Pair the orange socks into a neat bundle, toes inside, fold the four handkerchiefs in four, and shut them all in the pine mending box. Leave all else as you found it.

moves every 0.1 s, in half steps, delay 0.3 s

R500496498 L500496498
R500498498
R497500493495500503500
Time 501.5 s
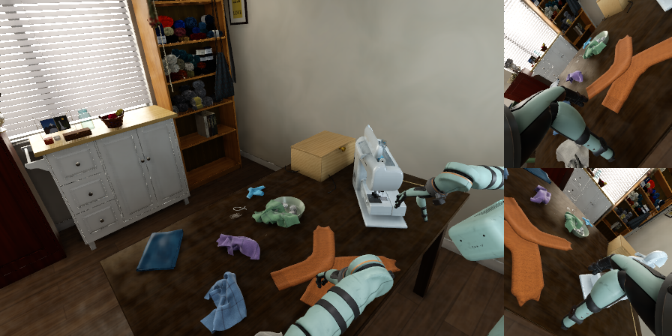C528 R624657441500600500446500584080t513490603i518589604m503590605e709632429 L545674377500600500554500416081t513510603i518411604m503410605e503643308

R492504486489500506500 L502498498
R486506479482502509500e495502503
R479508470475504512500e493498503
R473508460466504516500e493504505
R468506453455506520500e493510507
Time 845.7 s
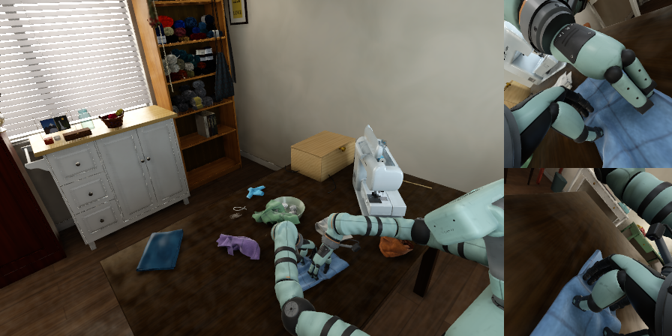C528 R547711427500600500414500449030t512518604i517560605m503560605e637678439 L538711444500600500414500449028t512481605i518441605m504440605e519674362

Rt500504500i500496500m500495500 Lt500497500i500505500m500504500
Rt500504500i500496500m500495500 L500502498t500497500i500505500m500504500
Rt500505500i500495500m500495500 Lt500496500i500505500m500504500
Ri500495500m500495500 Li500506500m500504500
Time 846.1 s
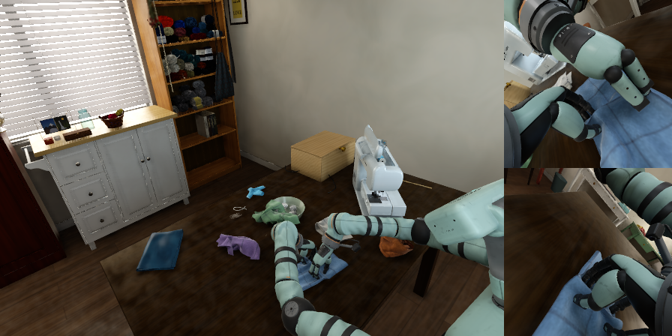C528 R547711427500600500414500449022t512521604i517556605m503554605e637678439 L538711444500600500414500449017t512476604i518446605m504446605e519674362

Rt500505500i500495500m500495500 Lt500496500i500506500m500504500
Rt500505500i500495500m500495500 Lt500496500i500507499m500504500
Rt500506500i500495500m500495500 Lt500495500i500507499m500504500
Rt500506500i500495500m500495500 Lt500495500i500507499m500505500
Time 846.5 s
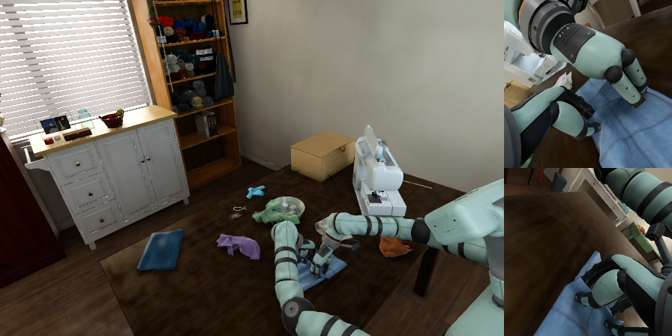C528 R547711427500600500414500449013t512524605i517551605m503549605e637678439 L538711444500600500414500449009t512473604i518452606m504451605e519674362

Rt501507500i500494500m500494500 Lt500494500i500507498m500505500
Rt501502499i500494499m500499499 L500502498t500498499i499503499m500505500
R502504500i500494498 Lm500506500
Rt500507498i500497499m500497499 L498502498m500506499
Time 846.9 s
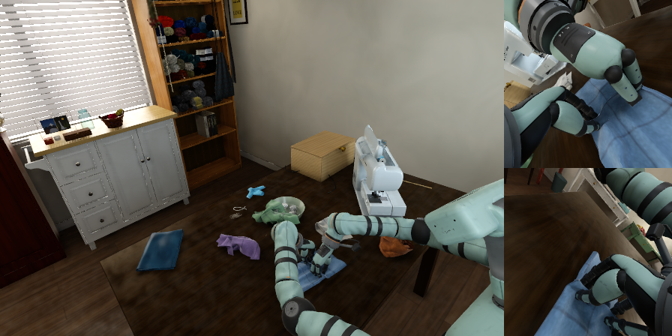C528 R547711427500600500414500449005t512527605i517546606m503545606e637678439 L538711444500600500414500449003t512471605i519456606m504455606e519674362

Rt501512497i500496498m500495498 Lt501490498i500505498m500501499
Rt501515496i499494497m501494498 Lt501485496i499508497m500501498
Rt501514496i499493497m501494498 Lt502482495i499509496m500502497
hold
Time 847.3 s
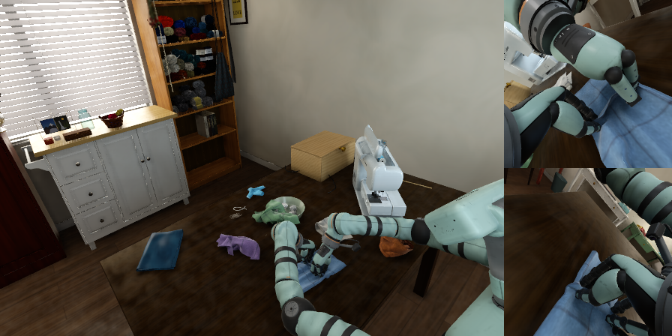C528 R547711427500600500414500449002t513529605i518542605m503544606e637678439 L538711444500600500414500449002t512473605i518459605m503459606e519674362

hold
R502502498 Lm501504498
hold
L502502498
hold
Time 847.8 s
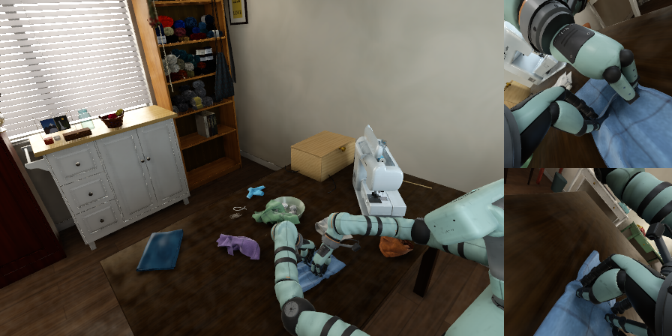C528 R547711427500600500414500449000t513531605i517543605m504543606e637678439 L538711444500600500414500449001t513471605i519459605m503457605e519674362

hold
hold
hold
R502504498
hold
hold
R502502498
hold
hold
R502504498
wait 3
R502488498 L502486498
R502472498 L502472498
R500460498 L500460498
R502454498 L501454496
R502450498 L502452498
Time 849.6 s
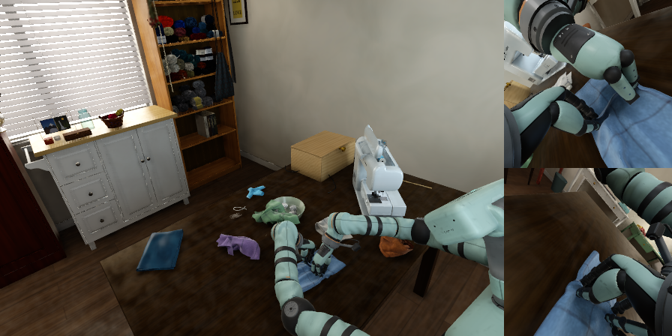C528 R547710427500600500414500449000t513531605i517543605m504543606e638678439 L538710444500600500414499449000t513470605i519458605m504456605e518673362

R502450498 L504450499500500498500
R504450501 L504450499
R508448502 L506448501
R511446504 L509446504
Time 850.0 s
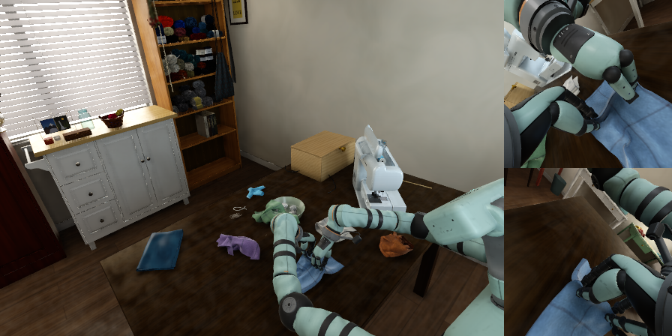C528 R547701428500600500414500449000t513531605i517543605m504543606e637672440 L538701444500600500414500449000t513470605i519458605m504456605e517669363

R515448507 L515448507
R518452510 L518452510
R520456512 L520456510
R522462512 L522462510
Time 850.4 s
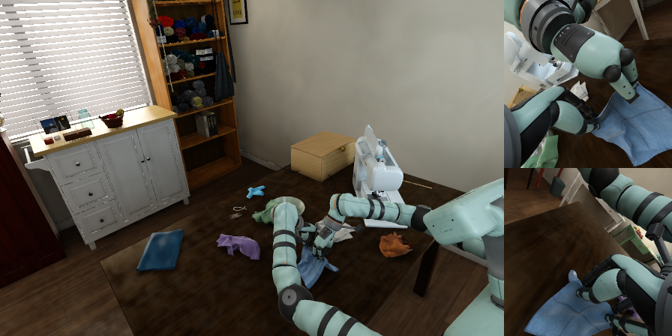C528 R548690428500600500414500449000t513531605i517543605m504543606e637666442 L539690445500600500414500449000t513470605i519458605m504456605e517663365

R526466513 L524466513
R526470515 L526470513
R524476513 L524476513
R515486507 L515486507t501485495
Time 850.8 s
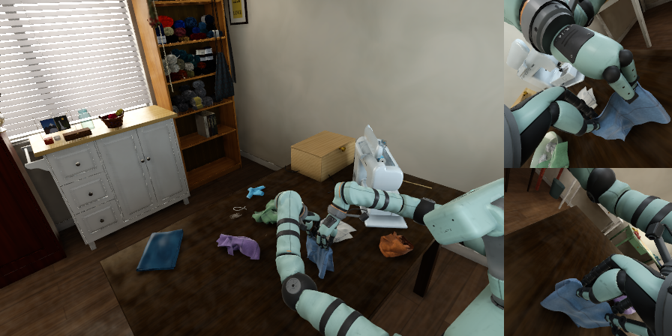C528 R552680431500600500414500449000t513531605i517543605m504543606e640660444 L543680448501600500414500449000t513470605i519458605m504456605e520657368

hold
hold
hold
hold
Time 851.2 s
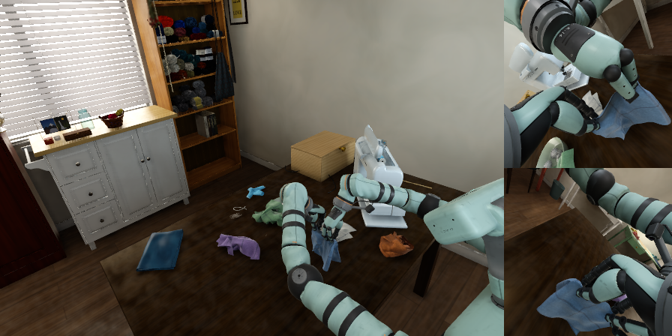C528 R557676434500600500414500449000t513531605i517543605m504543606e643658446 L548676451500600500414500449000t513470605i519458605m504456605e524653372

hold
hold
hold
hold
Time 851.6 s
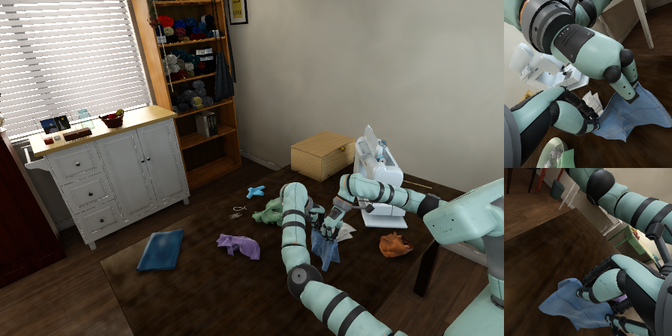C528 R557676434500600500414500449000t513531605i517543605m504543606e643658446 L548676451500600500414500449000t513470605i519458605m504456605e524653372

hold
hold
hold
R495510493 L495510493
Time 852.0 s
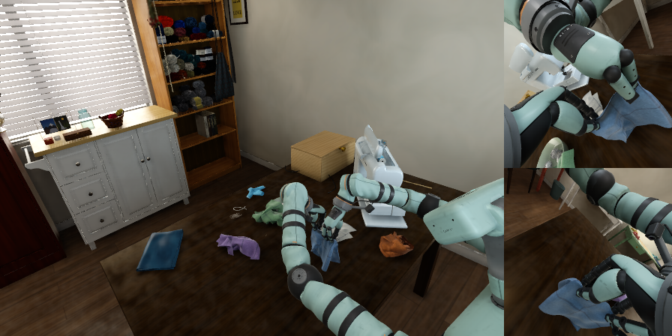C528 R557676434500600500414500449000t513531605i517543605m504543606e643658446 L548676451500600500414500449000t513470605i519458605m504456605e524653372

R490522490 L490522488
R484526487 L484524487
R481524484 L481524484
R479522484 L477522481500500498500
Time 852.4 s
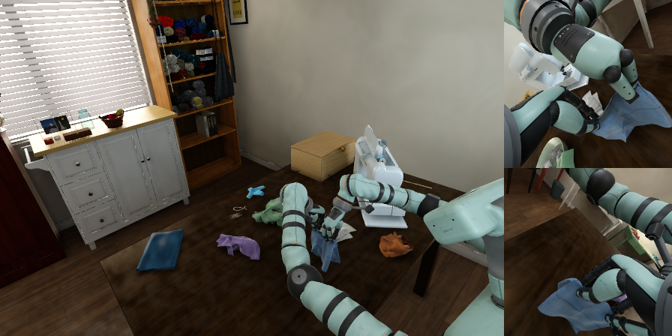C528 R556677433500600500414500449000t513531605i517543605m504543606e643658446 L547677450500600500414500449000t513470605i519458605m504456605e524654371

R476518479 L474520479503500496500
R470516476 L468516475503500496500
R466516475 L467514473503500494500
R465516473 L463516472503500494500
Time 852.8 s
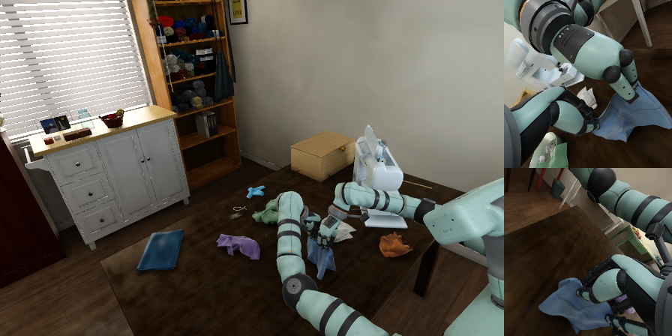C528 R552683431500600500414500449000t513531605i517543605m504543606e639662444 L543683447501600500414501449000t513470605i519458605m504456605e520659368

R463516472 L461518472503500494500
R465518473500500502500 L463518472503500494500
R465520473499500504500 L465520473503500494500
R467520473499500506500 L465522473503500496500
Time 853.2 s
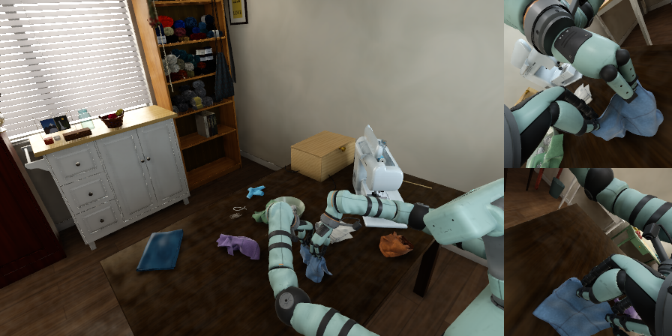C528 R544687426500600499414500449000t513531605i517543605m504543606e633663440 L535687442505600503414505449000t513470605i519458605m504456605e515663361

R467522473497500506500 L465524473503500496500
R466522475 L466524475503500494500
R468522475499500504500 L466524475501500494500
R470522476499502506500 L468522475503500496500
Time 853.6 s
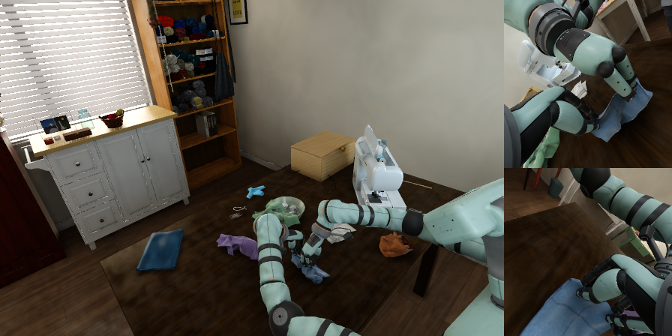C528 R535693420499600499414498448000t513531605i517543605m504543606e626666435 L526692437509599505415510449000t513470605i519458605m504456605e510668355

R472524478499502506500 L470522476503500496500
R473522481499500506500 L472524478503500496500
R475522481497500506500 L473522481503500496500
R477520481 L477520481501500496500
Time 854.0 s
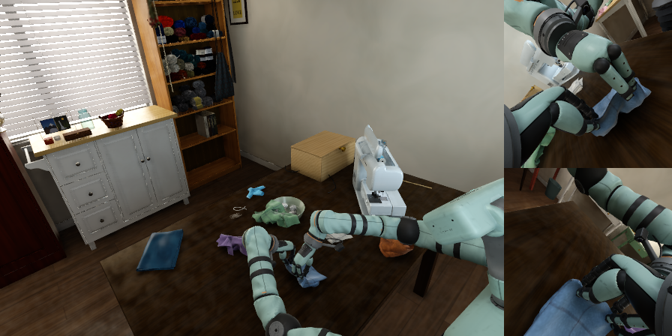C528 R527698415496600497414495449000t513531605i517543605m504543606e619669429 L518698432513599508415515449000t513470605i519458605m504456605e508672349

R481518482499500504500 L477520481501500496500
R483518484499500504500 L479518484503500496500
R484516487 L484514487
R492506490500500502500 L492508490
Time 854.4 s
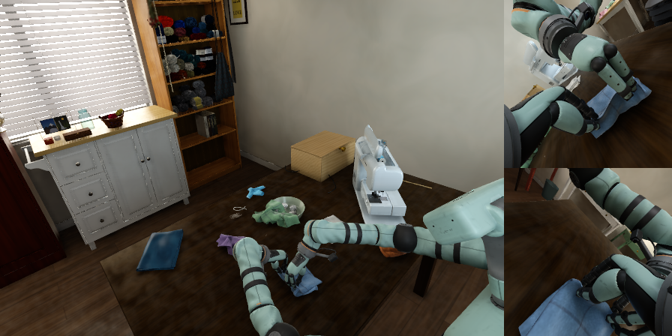C528 R521704411493600495414492449000t513531605i517543605m504543606e615671424 L512704427516598509416519450000t513470605i519458605m504456605e507675346

hold
hold
hold
R504498499
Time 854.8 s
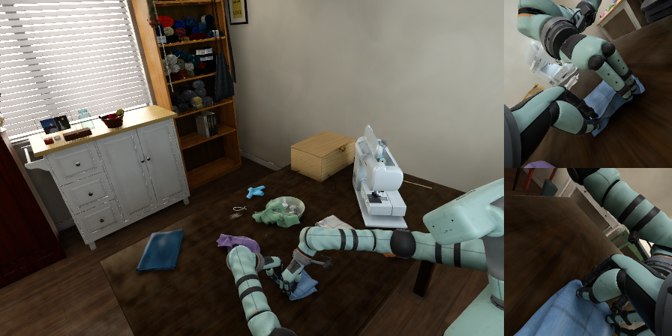C528 R516708408492600494415490449000t513531605i517543605m504543606e612672420 L508708425518598510416521450000t513470605i519458605m504456605e507677344

hold
L504496499
R506496499
hold
R504498499
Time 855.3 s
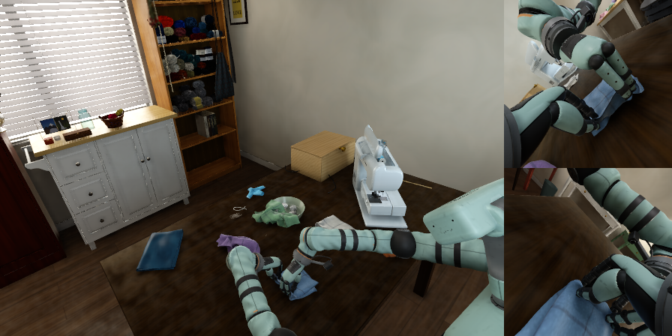C528 R517708408492599494415490449000t513531605i517543605m504543606e612672420 L508708425518598510416521450000t513470605i519458605m504456605e507677344

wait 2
R503498496t501511496i500494498m500497498 L502498498t501487496i498508497m500503499
R501500496502500498500t500503498i500502500m500504499 L500498498t501495498i499499500m500496500
R499500496503500496500t500494499i500511500m500511499 L499498496499500504500t500504499i500487501m500490500
R497498495503500496500t499491500i500515501m500512500 L497496495497500506500t500508500i500485501m500488500
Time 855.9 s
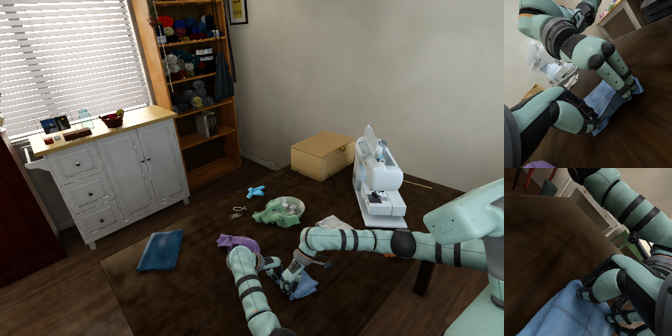C528 R517708408492599494415490449000t513531605i517543605m504543606e612673420 L508708425518598510416521450000t513470605i519458605m504456605e507677344

R495494493t499490500i500512499m500511500 L495496493495500507500t500509500i500486499m500490500
R494492491t499492500i500506499m500505500 L493494493494500509500t500506500i500493499m500495500
R492494490 L492492490496500509500i500498499
R492492490497502504500t500499500 L492490490497500507500e497484504
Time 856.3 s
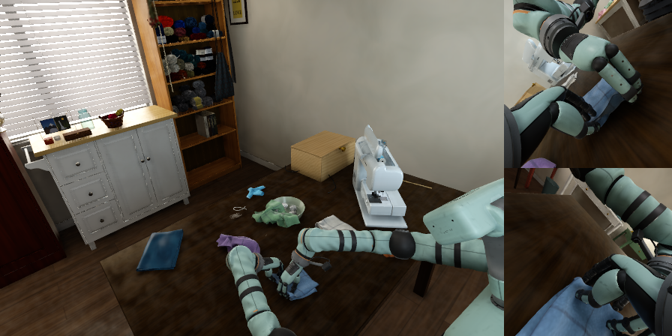C528 R516709407494600496415493449015t513525604i518554606m504553605e610671418 L506708424515598509416518449015t513474605i518447606m504446605e506676344

R492486490t500501500 L492486490497500506500
R493480493499500504500 L491480492497500506500
R497472493 L497474493497502504500
R501468496500500502500 L501470496497500504500
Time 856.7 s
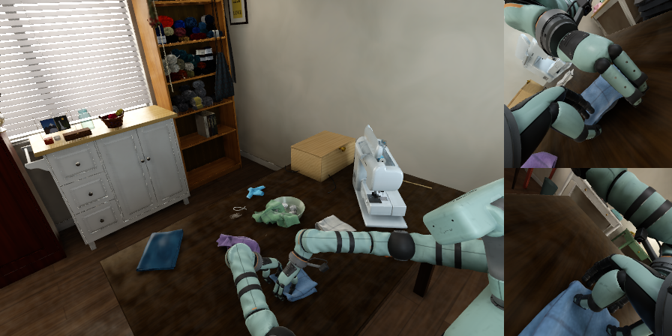C528 R513708405493600495414491449024t512520604i518557605m504557605e608670415 L504707422509599505415511449022t513478604i518443605m503443605e505674343

R504478499 L502478498
hold
R504496499
L502496498
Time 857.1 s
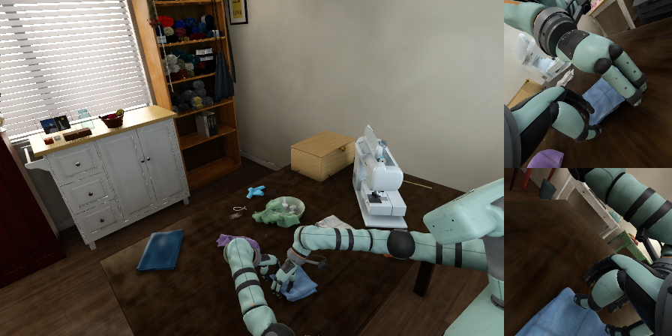C528 R511703404491599495415490449023t512521604i518557605m504557605e606667414 L502702421506600503414507449022t513478604i518443605m504443605e504670343

R506492499 L502494498t500502500i500497500m500497500
R521478506500508500500 L499482496500492502500t500508500i500492500m500492500
R536462515500514500500 L493472493497482504500t500513500i500487500m500487500
R545452519500518498500 L490466490497476506500t500517500i500484500m500484500
R549452522500520498500 L488466489497474506500t500518500i500482500m500482500
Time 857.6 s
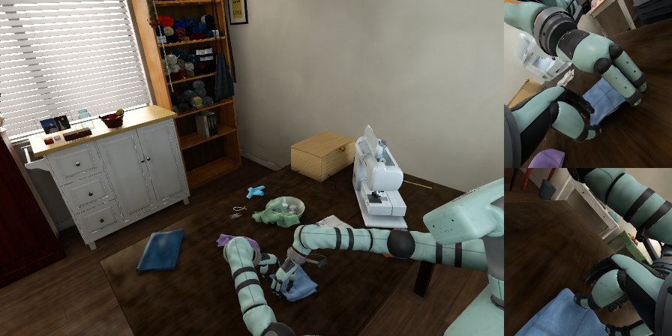C528 R511702405491599495415490449023t512521604i518557605m504557605e607667415 L502702421507600503414507449023t513479604i518443605m503443605e504670343

R550456524500520498500 L490470488495472503500t500518500i500482500m500482500
R552460526500522498500e544482547 L490476490495470503500t500515499i500487499m500485500
R553464531498522500500 L490484490497468504500i500492498
R553468533497520504500 L492488490500466502500i500497499
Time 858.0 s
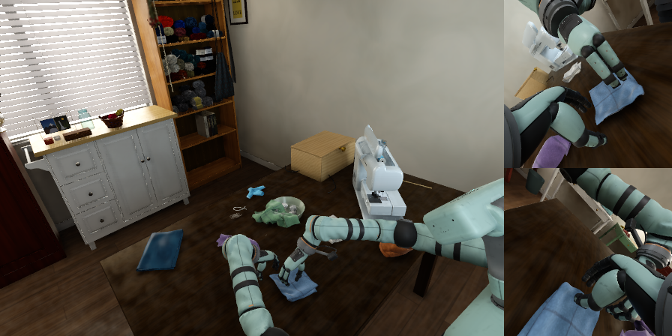C528 R520693409491600496408490461023t512521604i518557605m504557605e616666426 L499696420502600502424503435058t513495605i518425606m503425606e501667338

R555468533499520504500 L492490488500466500500
R557470533499522504500 L492490486500466500500
R554472535499522504500 L494490487500464500500
R554474535499522504500 L496492487500464500500
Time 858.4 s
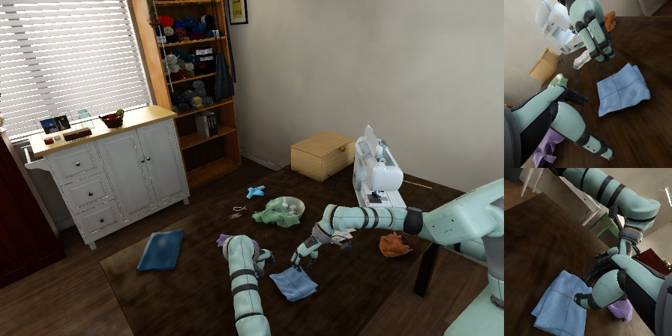C528 R531686415489599498403489477023t512521604i518557605m504557605e627663437 L496693418500600500442500418081t513510603i518413605m503411606e499665331

R555478533499520504500 L496494487500466500500
R551480530499520504500 L499494485500466500500
R549482530499520504500 L501494486500466500500
R548486528499518504500 L501494486500468500500
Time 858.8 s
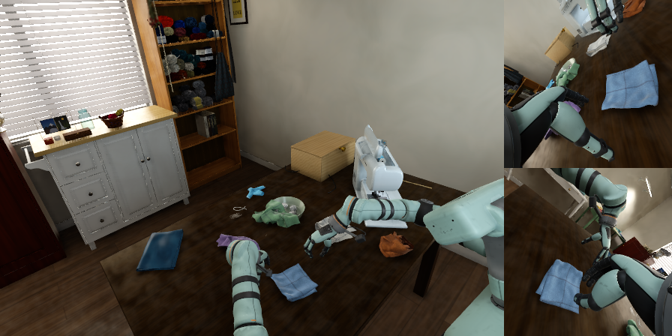C528 R543680423485599500401485493023t512521604i518557605m504557605e640661444 L495691415500600500467500406081t513510603i518413605m503410606e497663323

R544490525500518502500 L503496486500472500500
R540492524500516502500 L504496489500474500500
R536492523500514502500 L504496491500474500500
R531494518500514502500 L505496493500478500500
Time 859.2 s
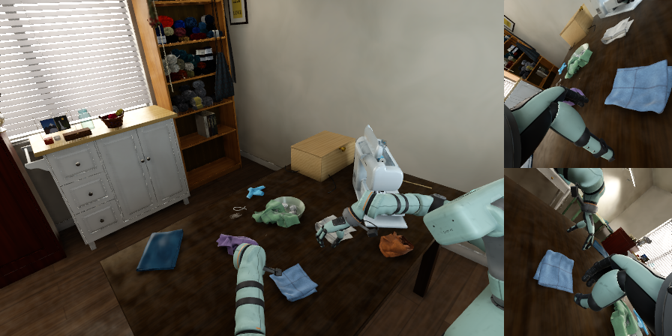C528 R553677429482598502402482508023t512521604i518557605m504557605e652660448 L494691412500600500493500400081t513510603i518413605m503410606e496660317

R518496510 L503496494500488500500
hold
L502496498
hold
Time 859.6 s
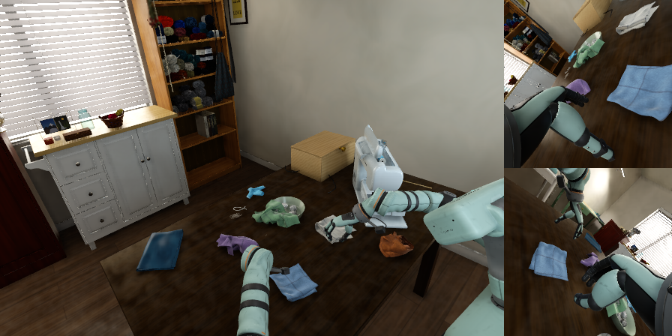C528 R561676434480598504404480520023t512521604i518557605m504557605e660659450 L494691410501600500512500401081t513510603i518412605m503410606e495658314

hold
hold
hold
hold
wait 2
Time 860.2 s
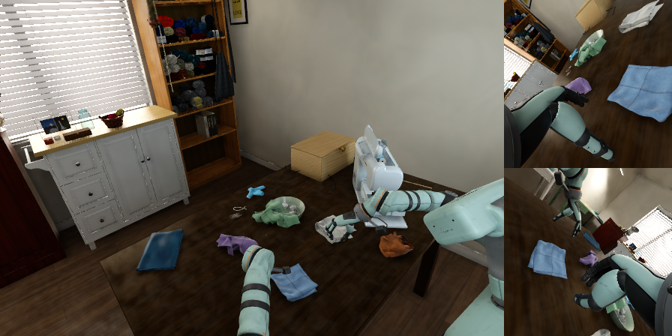C528 R562676435480598504404480521023t512521604i518557605m504557605e660659450 L494691410501600500513500401081t513510603i518412605m503410606e495658314

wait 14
L514498503500494502500
L525498507500488502500
R502496500 L533500508500484500500
L535502509500482500500
L535506509500482500500
L533510508500480500500
